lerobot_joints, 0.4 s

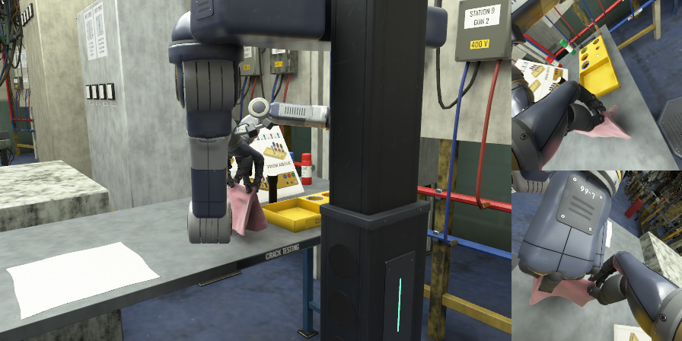R joints 41 67 -84 91 92 -68 -37, 449 -56 149, -7 2 -100, 14 99 1, 0, tips 18 33 124, 25 49 125, 6 46 124, -10 43 56, -22 42 51. L joints -25 22 -7 109 29 -102 -32, 352 -64 152, -1 0 -100, -20 98 1, 0, tips 14 -36 125, 25 -51 126, 7 -51 125, -10 -43 56, -22 -42 51. Torso joints 634. Base. Camera -562 563 420, 80 -56 -20, -58 -82 -2
{"right_j1.pos": 41.1, "right_j2.pos": 66.7, "right_j3.pos": -83.8, "right_j4.pos": 91.2, "right_j5.pos": 92.1, "right_j6.pos": -67.5, "right_j7.pos": -37.0, "right_grip.pos": 0, "right_thumb_x.pos": 18.2, "right_thumb_y.pos": 33.0, "right_thumb_z.pos": 124.3, "right_index_x.pos": 24.8, "right_index_y.pos": 48.6, "right_index_z.pos": 125.1, "right_middle_x.pos": 6.2, "right_middle_y.pos": 45.7, "right_middle_z.pos": 123.7, "right_ring_x.pos": -10.0, "right_ring_y.pos": 43.1, "right_ring_z.pos": 55.8, "right_little_x.pos": -21.8, "right_little_y.pos": 41.7, "right_little_z.pos": 50.6, "left_j1.pos": -25.4, "left_j2.pos": 22.2, "left_j3.pos": -7.0, "left_j4.pos": 108.7, "left_j5.pos": 28.9, "left_j6.pos": -101.5, "left_j7.pos": -32.2, "left_grip.pos": 0, "left_thumb_x.pos": 14.0, "left_thumb_y.pos": -35.9, "left_thumb_z.pos": 125.1, "left_index_x.pos": 25.2, "left_index_y.pos": -50.6, "left_index_z.pos": 125.6, "left_middle_x.pos": 6.8, "left_middle_y.pos": -51.5, "left_middle_z.pos": 125.4, "left_ring_x.pos": -10.0, "left_ring_y.pos": -42.9, "left_ring_z.pos": 55.9, "left_little_x.pos": -21.8, "left_little_y.pos": -41.7, "left_little_z.pos": 50.8, "t1.pos": 634.3, "forward.pos": 0.0, "left.pos": 0.0, "turn_left.pos": 0.0}

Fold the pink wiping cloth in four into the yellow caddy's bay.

{"right_j1.pos": 49.3, "right_j2.pos": 66.5, "right_j3.pos": -84.2, "right_j4.pos": 90.2, "right_j5.pos": 94.9, "right_j6.pos": -70.7, "right_j7.pos": -44.2, "right_grip.pos": 0, "right_thumb_x.pos": 16.2, "right_thumb_y.pos": 48.1, "right_thumb_z.pos": 119.2, "right_index_x.pos": 21.5, "right_index_y.pos": 41.9, "right_index_z.pos": 122.1, "right_middle_x.pos": 5.6, "right_middle_y.pos": 41.1, "right_middle_z.pos": 121.4, "right_ring_x.pos": -10.1, "right_ring_y.pos": 43.3, "right_ring_z.pos": 55.7, "right_little_x.pos": -21.5, "right_little_y.pos": 41.7, "right_little_z.pos": 50.6, "left_j1.pos": -30.6, "left_j2.pos": 26.8, "left_j3.pos": -9.9, "left_j4.pos": 100.0, "left_j5.pos": 27.0, "left_j6.pos": -94.9, "left_j7.pos": -28.8, "left_grip.pos": 0, "left_thumb_x.pos": 16.7, "left_thumb_y.pos": -54.0, "left_thumb_z.pos": 119.2, "left_index_x.pos": 22.1, "left_index_y.pos": -42.3, "left_index_z.pos": 122.3, "left_middle_x.pos": 6.0, "left_middle_y.pos": -44.7, "left_middle_z.pos": 121.1, "left_ring_x.pos": -10.2, "left_ring_y.pos": -43.2, "left_ring_z.pos": 55.8, "left_little_x.pos": -21.3, "left_little_y.pos": -41.3, "left_little_z.pos": 51.4, "t1.pos": 633.9, "forward.pos": -0.2, "left.pos": -0.2, "turn_left.pos": 0.0}
